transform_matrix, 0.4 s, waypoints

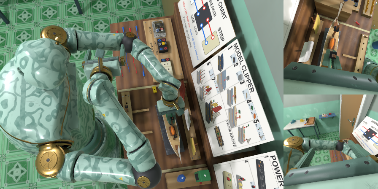R 289 96 492, 11 91 -40, 99 -7 12, 110. L 515 -97 145, 2 -46 -89, -100 -6 0, 7. Base. Camera 372 -375 1225, 2 37 -93, 99 -14 -3
right matrix: -0.080 0.991 0.108 0.289 0.409 -0.066 0.910 0.096 0.909 0.117 -0.400 0.492; gripper: 0.110
left matrix: 0.051 -0.998 0.021 0.515 -0.889 -0.055 -0.456 -0.097 0.456 0.004 -0.890 0.145; gripper: 0.007
base: 0.000 0.000 0.000

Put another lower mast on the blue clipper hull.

right matrix: -0.080 0.991 0.108 0.288 0.409 -0.066 0.910 0.096 0.909 0.117 -0.400 0.492
left matrix: 0.051 -0.998 0.023 0.515 -0.888 -0.056 -0.456 -0.096 0.456 0.003 -0.890 0.140; gripper: 0.000
